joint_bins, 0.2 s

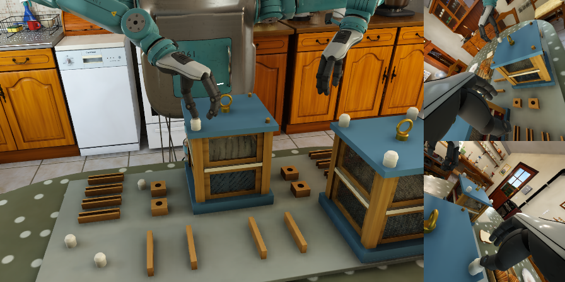R joints 125 34 -122 105 74 -23 42, 556 -58 292, 18 17 -97, 69 68 25, 34, tips 16 20 125, 21 70 125, 4 69 125. L joints 126 76 -113 116 106 -55 -15, 449 288 286, 0 0 -100, -64 77 0, 60, tips 15 -9 125, 21 -84 126, 4 -84 125. Torso joints 298. Base. Camera 1233 -149 591, -87 14 -48, 17 98 -3

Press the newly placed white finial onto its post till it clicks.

129 128 128 128 131 128 126 108 128 129 128 128 129 128 128 129 128 128 128 128 128 128 128 128 161 128 128 128 128 128 128 128 128 128 128 128 128 128
